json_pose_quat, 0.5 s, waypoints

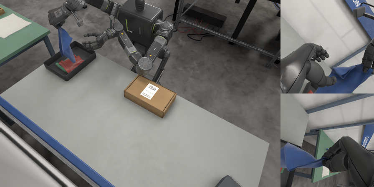R 536 -239 1229, -20 -54 -82, 91 -41 5, 0, tips 15 39 125, 22 50 126, 2 48 126, -13 47 122, -28 49 109. L 468 -110 1153, 60 -80 -4, -80 -60 0, 60, tips 15 -10 124, 21 -84 125, 4 -84 125, -12 -85 121, -28 -87 109. Base. Camera 1081 671 1883, -51 -31 -80, -55 83 3
{"right": {"position": [0.536, -0.239, 1.229], "rotation": [0.185, 0.806, 0.508, -0.240], "gripper": 0.000, "thumb": [0.015, 0.039, 0.125], "index": [0.022, 0.050, 0.126], "middle": [0.002, 0.048, 0.126], "ring": [-0.013, 0.047, 0.122], "little": [-0.028, 0.049, 0.109]}, "left": {"position": [0.468, -0.110, 1.153], "rotation": [0.312, 0.643, -0.324, 0.620], "gripper": 0.060, "thumb": [0.015, -0.010, 0.124], "index": [0.021, -0.084, 0.125], "middle": [0.004, -0.084, 0.125], "ring": [-0.012, -0.085, 0.121], "little": [-0.028, -0.087, 0.109]}, "base": [0.000, 0.000, 0.000]}

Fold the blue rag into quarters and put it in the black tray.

{"right": {"position": [0.544, -0.180, 1.236], "rotation": [0.161, 0.851, 0.429, -0.256], "thumb": [0.019, 0.072, 0.108], "index": [0.019, 0.031, 0.117], "middle": [0.005, 0.038, 0.121]}, "left": {"position": [0.472, -0.087, 1.160], "rotation": [0.251, 0.669, -0.257, 0.650], "gripper": 0.059, "thumb": [0.015, -0.009, 0.124], "index": [0.021, -0.083, 0.125], "middle": [0.004, -0.085, 0.125], "little": [-0.028, -0.088, 0.109]}}
